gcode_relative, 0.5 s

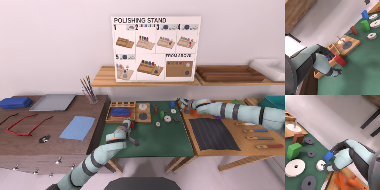R 577 -256 102, 16 24 -96, 96 17 21, 44, tips 13 11 104, 17 68 106, 3 68 105. L 411 75 101, 21 -9 -97, -98 0 -21, 45, tips 13 -11 105, 18 -68 106, 4 -68 105. Base. Head 0 37. Camera 135 -1 642, 72 0 -69, 0 -100 0

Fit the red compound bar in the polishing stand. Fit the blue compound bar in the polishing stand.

T1 G91 G1 X5.6 Y-0.1 Z-3.5 A0.0 B0.3 C0.0 S44.8
T2 G91 G1 X5.3 Y0.0 Z-2.6 A0.0 B0.3 C0.0 S44.7
M100 (base) 56.5 0.0 0.1
